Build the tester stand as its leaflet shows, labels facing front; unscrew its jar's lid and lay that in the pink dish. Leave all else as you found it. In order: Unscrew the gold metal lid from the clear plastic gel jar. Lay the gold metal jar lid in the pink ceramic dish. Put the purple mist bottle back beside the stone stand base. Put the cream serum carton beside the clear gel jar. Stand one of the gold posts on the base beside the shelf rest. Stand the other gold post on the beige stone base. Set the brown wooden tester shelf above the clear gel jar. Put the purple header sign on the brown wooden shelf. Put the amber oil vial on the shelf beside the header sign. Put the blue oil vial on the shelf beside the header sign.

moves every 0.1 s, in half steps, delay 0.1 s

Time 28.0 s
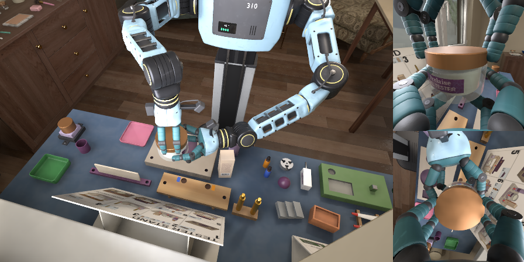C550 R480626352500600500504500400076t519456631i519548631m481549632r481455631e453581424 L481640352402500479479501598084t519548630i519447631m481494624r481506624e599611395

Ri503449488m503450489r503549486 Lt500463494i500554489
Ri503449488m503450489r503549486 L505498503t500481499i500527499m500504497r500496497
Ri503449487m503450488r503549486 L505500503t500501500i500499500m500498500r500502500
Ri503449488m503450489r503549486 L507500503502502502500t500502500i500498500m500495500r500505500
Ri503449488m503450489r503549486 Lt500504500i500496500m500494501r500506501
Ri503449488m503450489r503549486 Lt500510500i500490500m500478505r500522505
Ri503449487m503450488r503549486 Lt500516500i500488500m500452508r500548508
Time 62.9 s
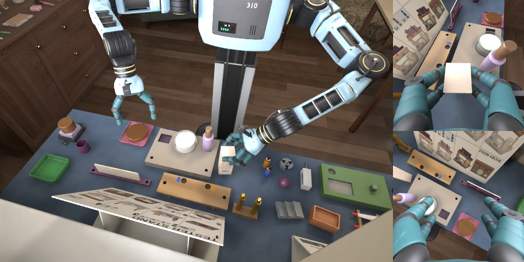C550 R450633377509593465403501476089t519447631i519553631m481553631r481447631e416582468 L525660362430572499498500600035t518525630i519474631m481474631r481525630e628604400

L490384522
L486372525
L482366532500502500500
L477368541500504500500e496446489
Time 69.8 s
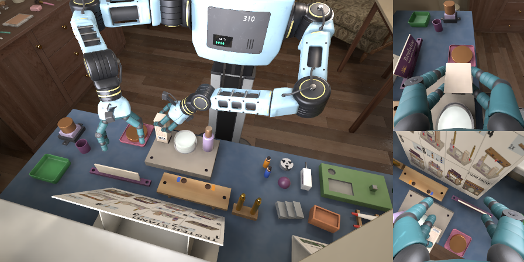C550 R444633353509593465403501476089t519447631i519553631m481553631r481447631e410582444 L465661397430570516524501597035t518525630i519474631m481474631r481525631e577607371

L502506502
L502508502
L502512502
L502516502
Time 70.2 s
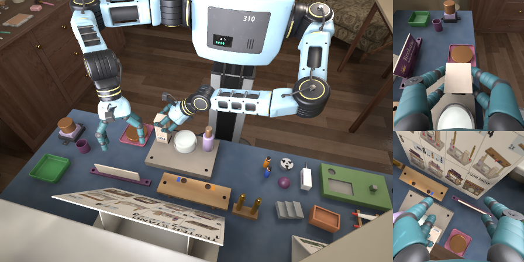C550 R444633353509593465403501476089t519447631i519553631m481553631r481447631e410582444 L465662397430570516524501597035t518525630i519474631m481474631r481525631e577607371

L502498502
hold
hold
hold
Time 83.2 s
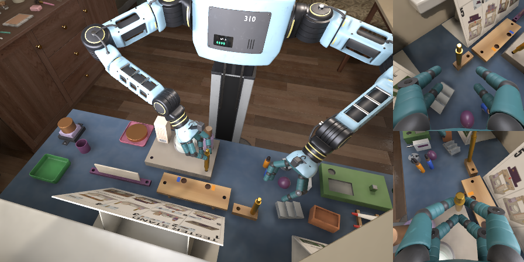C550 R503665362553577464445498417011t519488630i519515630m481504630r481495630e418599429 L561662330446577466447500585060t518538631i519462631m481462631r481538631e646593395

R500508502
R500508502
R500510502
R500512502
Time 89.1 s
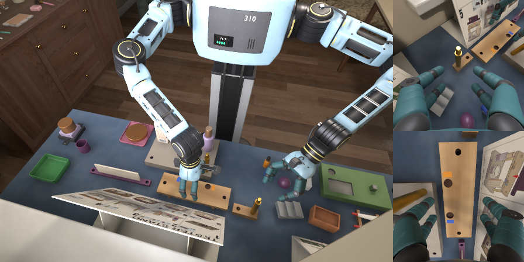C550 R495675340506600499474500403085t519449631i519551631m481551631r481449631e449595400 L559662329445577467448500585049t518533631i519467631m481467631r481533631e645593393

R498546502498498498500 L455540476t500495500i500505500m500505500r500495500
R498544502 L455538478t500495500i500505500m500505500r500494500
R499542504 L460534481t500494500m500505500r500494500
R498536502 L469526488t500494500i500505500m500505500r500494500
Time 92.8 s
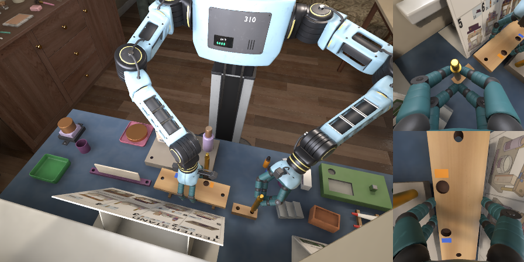C550 R493682341506600497470499405073t519456631i519545631m481545631r481455631e449600401 L547663323444576467449500586011t518509630i519483631m481494630r481504631e636595384

R411414527502544500500 L416424552498522498500
R404412530502548500500 L394438565498528500500
R400414531502550500500 L380458574498532500500
R398414531502550500500 L372472577498532500500
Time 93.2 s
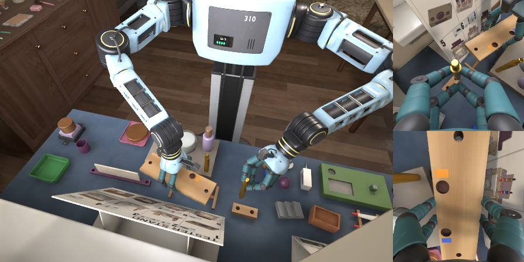C550 R479669344506600496449499414073t519456631i519545631m481545631r481455631e437591406 L534651331441576473459501591011t518509630i519483631m481494630r481504631e634592382

R398418531502550500500 L370484579498534500500
R398420531502550500500 L369490582498534500500
R400426531500552500500 L371496581498534500500e398506458
R398430531500552500500 L371498581498534500500e393506463
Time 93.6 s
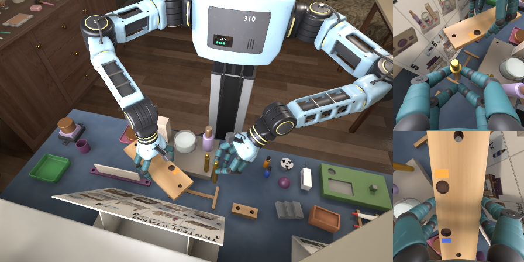C550 R464656348505600495428500430073t519456631i519545631m481545631r481455631e426585415 L514649342438576483476502597011t518509630i519483631m481494630r481504631e622592374

R400434533500550500500 L371498581498534500500e386504469
R400438531502550500500 L371498581496534501500
R400442533502550500500 L369500582496534501500i500539474
R400446531502552500500e476482547 L370502579496534503500
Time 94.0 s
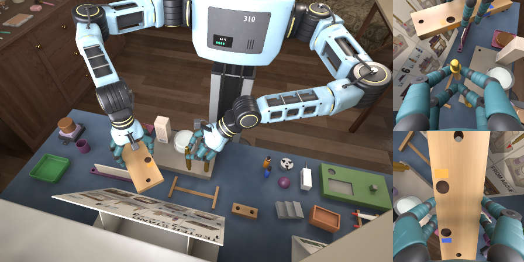C550 R448646352504600493412500452073t519456631i519545631m481545631r481455631e418581426 L493649354436577494494503600011t518509630i519483631m481494630r481504631e605593368

R400448531502552502500 L370508579498534502500
R400452531502552502500 L374514579498532502500
R402454531500550502500 L382528573498530502500
R406454530500548502500 L396540564496526503500
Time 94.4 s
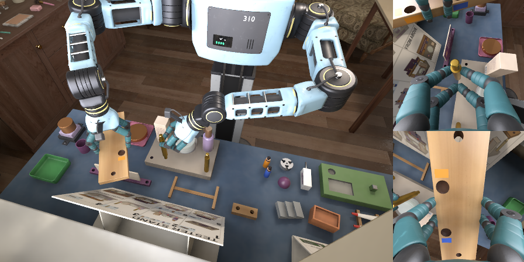C550 R432639356502600493402500478073t519456631i519545631m481545631r481455631e414578434 L472651365436577505513504599010t518509630i519483631m481494630r481504631e585596367

R421462525500540502500 L422550549496520503500
R441468519500532500500 L449554534498514502500
R468480512 L475556519
R485488507 L491554508
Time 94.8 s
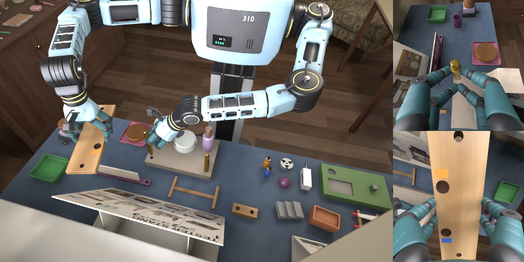C550 R419633359500600493400500500073t519456631i519545631m481545631r481455631e412578439 L459658373437576512524505597010t518509630i519483631m481494630r481504631e570601372

R498494502500504502500 L500538502
Lt501478488
R502496502
hold
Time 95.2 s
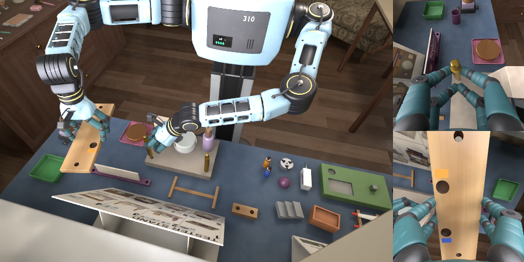C550 R418633359500600493400500502073t519456631i519545631m481545631r481455631e412578440 L458664373436576512525505597010t518509630i519483631m481494630r481504631e568605374

hold
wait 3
R507496503 L506498501
R509496502
L506498501
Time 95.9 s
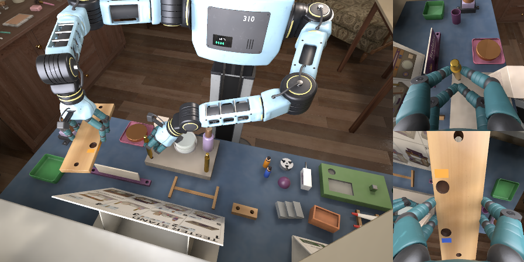C550 R417633359499600493400500502073t519456631i519545631m481545631r481455631e412578440 L458665373436576512524505597011t519509630i519483631m481494630r481504631e568605374

hold
hold
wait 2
L505500503i500539473
L505502503502500500500
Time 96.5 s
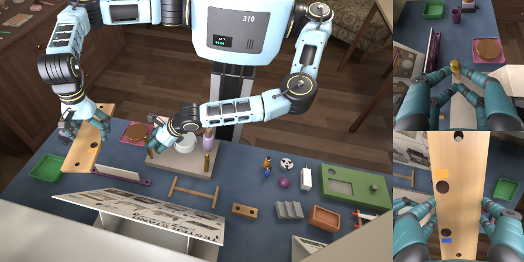C550 R418632359499600493400500502073t519456631i519545631m481545631r481455631e412578440 L458665373436576512524505597011t519509630i519483631m481494630r481504631e568605373

hold
L502504502
L502504502
L502506502
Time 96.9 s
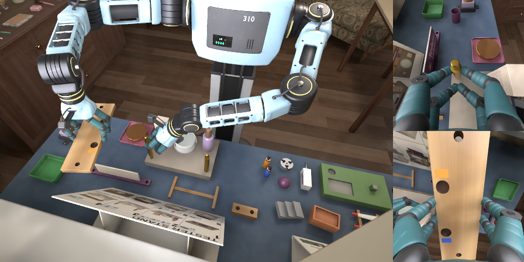C550 R418632359499600493400500502073t519456631i519545631m481545631r481455631e412578440 L458665373436576513524504597010t519510630i519483630m481494630r481504631e568606374

L502508502
L504510501
L504510501
L503510504
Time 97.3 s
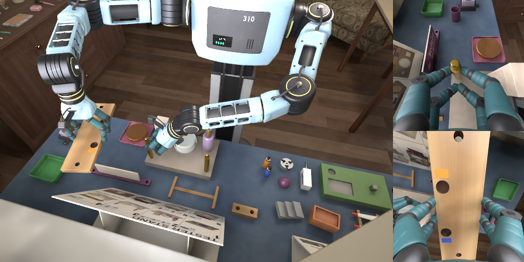C550 R418632360499600493400500502073t519456631i519545631m481545631r481455631e412578440 L458667373437576513524504597010t519510630i519483630m481494630r481504631e568607374

L503510504
L503512504
L502512502
L502512502
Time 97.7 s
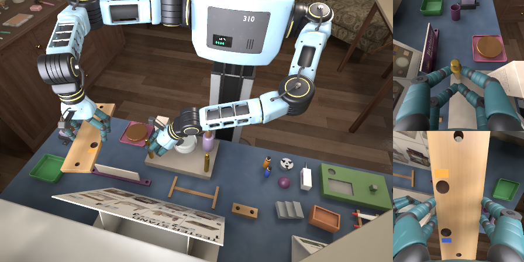C550 R418632359499600493400500502073t519456631i519545631m481545631r481455631e412578440 L458669373436576513524504597010t519510630i519483630m481494630r481504631e568608374

L504510501
L505510503
hold
hold
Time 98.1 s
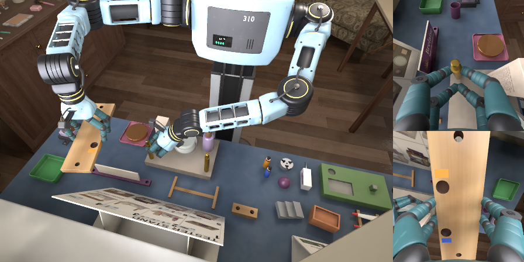C550 R418632359499600493400500502073t519456631i519545631m481545631r481455631e412578440 L458671373436576513524504597010t519510630i519483630m481494630r481504631e567609375

hold
L502500502t500480489i501536476m500532476r500466474
Lt500490496i500518492m500516491r500483490
L502498502t500501500i500499500m500499500r500501500
R504498501500498500500 L504496501t500502500i500497500m500497500r500503500
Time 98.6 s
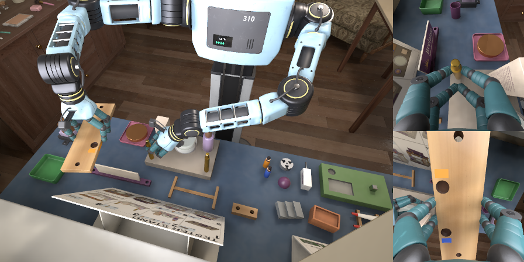C550 R418633360499600493400500502073t519456631i519545631m481545631r481455631e412578440 L459671373436576513524504597012t519510630i519482630m481494630r481504631e567609375

R513500502500494500500 L516486499t500504500i500496500m500496500r500504500
R525502503500486500500 L531476494t500513500i500488500m500485500r500518500
R544506506500474500500 L551460488t500514500i500488500m500485500
R563510509500464500500 L566448483500498500500t500509501i500494501
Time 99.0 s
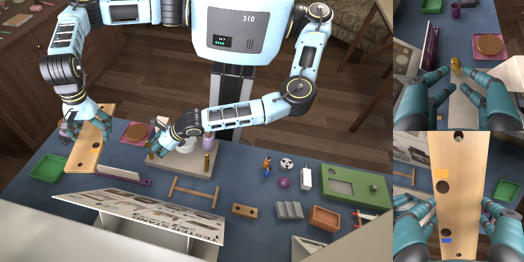C550 R421633360500600493400500496073t519456631i519545631m481545631r481455631e412578440 L462668372436576512524504597033t519522630i519472631m481482631r481518631e571607373

R575512508500456500500 L579436477500496500500i500502500
R579514509500452500500 L586430470500492500500i500505500m500497500
R581514509500452500500e504496489 L594426458502486500500
R581516509500450500500 L601428450502480500500r500501500
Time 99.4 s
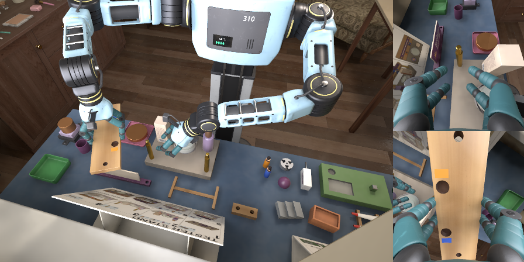C550 R431635361501600493403499475073t519456631i519545631m481545631r481455631e412578439 L473660369436576510521505598035t519525631i519474631m481476631r481524631e581603369

R583516509500450500500 L609436443502474502500
R583516509500450498500 L616444437502472502500
R583516509500452498500 L620452435502472502500e618466508
R583516509500452498500 L622458432502470500500e611466516
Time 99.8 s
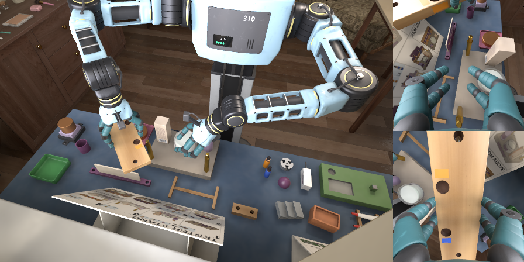C550 R443638362503600494413499450073t519456631i519545631m481545631r481455631e413578437 L489650360434575502508504600034t519525631i519475631m481476631r481524631e598596368

R581516509500450500500 L622462432502470500500
R581516511500450500500 L622464432502470500500
R581516509500450500500 L622466432500470502500
R583516509500450498500 L624466432500470502500
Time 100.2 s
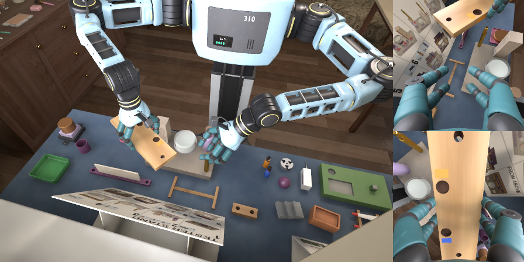C550 R457642364504600495432499427073t519456631i519545631m481545631r481455631e415579432 L511643348435575491490503599034t519525631i519475631m481476631r481524631e620591373

R583518509500450498500 L624466432500470500500
R581520509500452498500e523498459 L622464432502470500500
R575520508500456500500e521500461 L620462433502470500500
R567520508500460500500e522500463 L614462438502470502500
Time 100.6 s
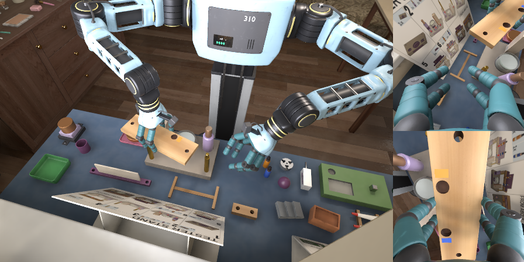C550 R470645365506600496454500411073t519456631i519545631m481545631r481455631e418579426 L530638338436575481474503597034t519525631i519475631m481476631r481524631e634589381

R554518508500466500500 L598466447500474500500
R546520508500472500500 L574474460500480500500
R538526507500476498500 L544482475
R532534506500480498500
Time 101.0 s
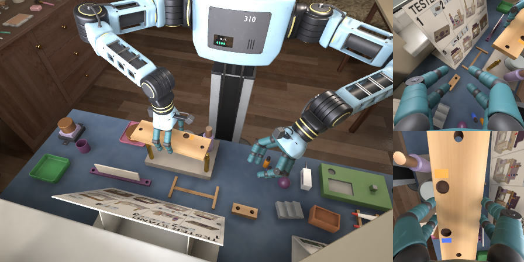C550 R477648366506600497468500405073t519456631i519545631m481545631r481455631e421579422 L542634331438574474463502593034t519525631i519475631m481476631r481524631e640588387

R519540505
R511542504 L502498502
R505532503
hold
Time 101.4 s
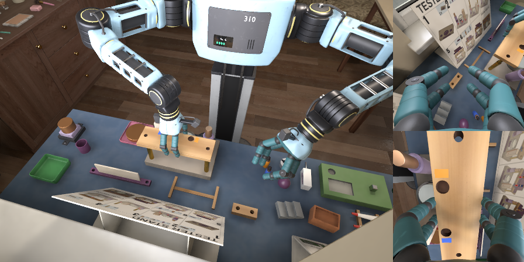C550 R481655367507600498475500403073t519456631i519545631m481545631r481455631e423583419 L544633330439575473462502593034t519525631i519475631m481476631r481524631e641587388

hold
hold
R498498502
hold
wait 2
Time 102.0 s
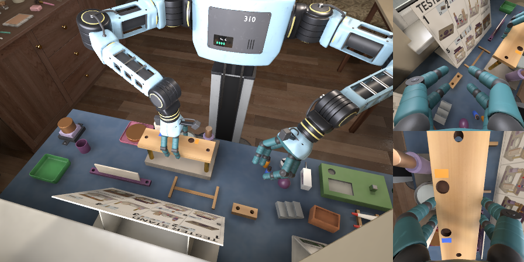C550 R480656367507600498475500403073t519456631i519545631m481545631r481455631e422583419 L544633330439575473462502593034t519525631i519475631m481476631r481524631e641587388

R498498502 L498498502
R496498503 L497500505
hold
hold
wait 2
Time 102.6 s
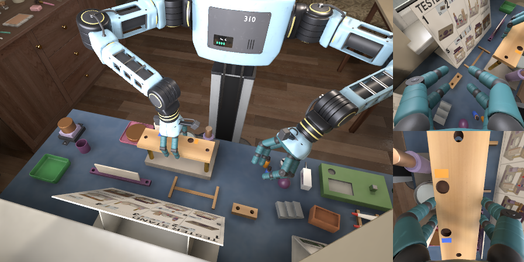C550 R480656367507600498475500403073t519456631i519545631m481545631r481455631e422583420 L544633330439575473462502593034t519525631i519475631m481476631r481524631e641588388

L500498502
R500502502498500502500
R502506502
R502508502
R502508502
R500506502
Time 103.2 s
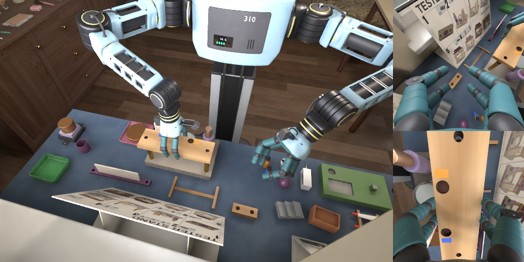C550 R480657367506600497475499403073t519456631i519545631m481545631r481455631e423583419 L544633330439575473462502593034t519525631i519475631m481476631r481524631e641588388

R500506502
R500508502
R500510502
R498510502
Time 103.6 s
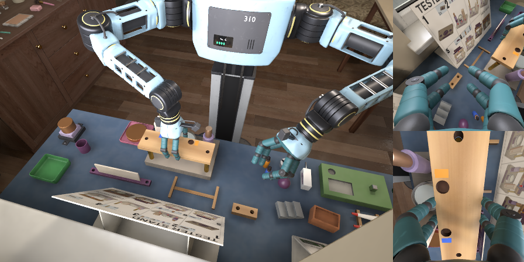C550 R480658367506600497475499403073t519456631i519545631m481545631r481455631e423584419 L544633330439575473462502593034t519525631i519475631m481476631r481524631e641587388

R498510502t500530496m500454487r500545488
R500510502
R500512502
R500512502
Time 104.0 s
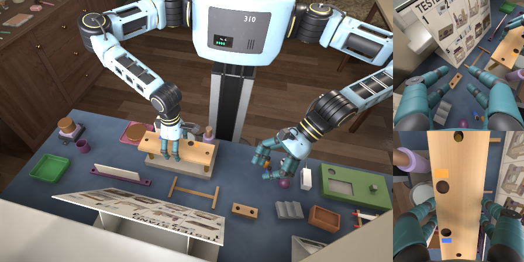C550 R480660367506600497475499403073t519456631i519545631m481545631r481455631e423585419 L544633330439575473462502593034t519525631i519475631m481476631r481524631e641587388

R500512502
R500510502
R500510502
hold
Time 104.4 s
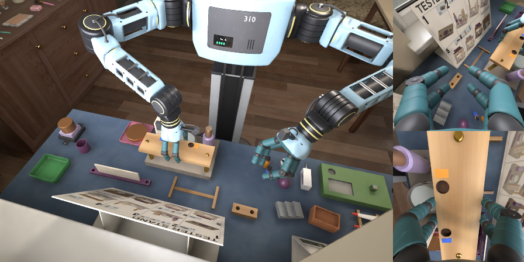C550 R480662366506600497475499403073t519456631i519545631m481545631r481455631e423586418 L544633330439575473462502593034t519525631i519475631m481476631r481524631e641587388

R499504504
hold
hold
hold
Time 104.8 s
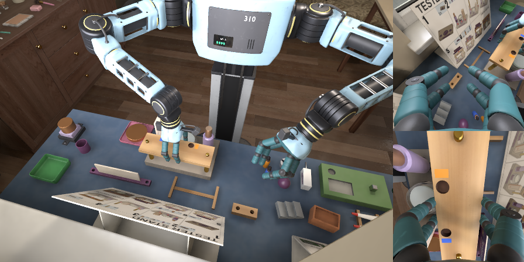C550 R480663367506600497475499403073t519456631i519545631m481545631r481455631e423586418 L544633330439575473462502593034t519525631i519475631m481476631r481524631e641587388

Rt500515500i500476498m500476498r500524498
Rt499500500i500499500m500501500r500500501
R500500502t500498500i500502500m500502500r500498500
R500496502t500496500i500504500m500504500r500496500
R500480502t500490500i500510500m500509500r500490500
R498460502t500489500i500511500m500510500r500489500
R486440501t500493500i500506500m500506500r500493500
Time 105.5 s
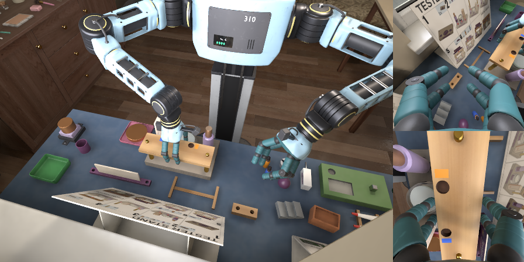C550 R480662367506600497475499403083t519450631i519550631m481550631r481451631e423586418 L544633330439575473462502593034t519525631i519475631m481476631r481524631e641588388

R471430499500504500500t500498500r500498500
R441436499500508498500
R410450497499512496500e467482553
R383468494499514496500e463488564
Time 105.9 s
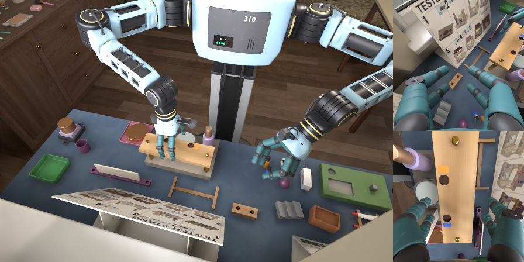C550 R477653366506600497473499404096t519443631i519556631m481556631r481444632e421582422 L544633330439575473462502593034t519525631i519475631m481476631r481524631e641588388

R366482493499518494500
R358494492499518494500
R356500491499520494500
R356512493499520496500
